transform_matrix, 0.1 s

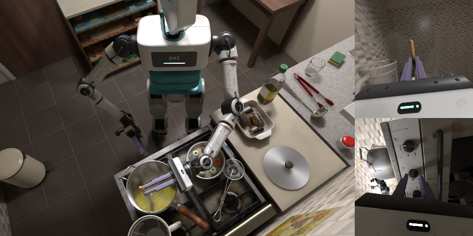R 436 -185 794, 87 49 0, -15 26 -96, 40. L 704 -112 1130, 43 -89 16, -90 -44 0, 11. Base. Camera 864 13 1978, -48 0 -88, 1 100 -1
right matrix: 0.471 -0.146 0.870 0.436 -0.831 0.257 0.493 -0.185 -0.295 -0.955 0.000 0.794; gripper: 0.040
left matrix: -0.070 -0.899 0.431 0.704 0.141 -0.437 -0.888 -0.112 0.987 -0.001 0.158 1.130; gripper: 0.011
base: 0.000 0.000 0.000

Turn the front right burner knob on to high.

right matrix: 0.471 -0.146 0.870 0.436 -0.831 0.256 0.493 -0.185 -0.295 -0.956 0.000 0.794
left matrix: -0.076 -0.880 0.468 0.704 0.139 -0.474 -0.869 -0.077 0.987 -0.001 0.158 1.130; gripper: 0.000
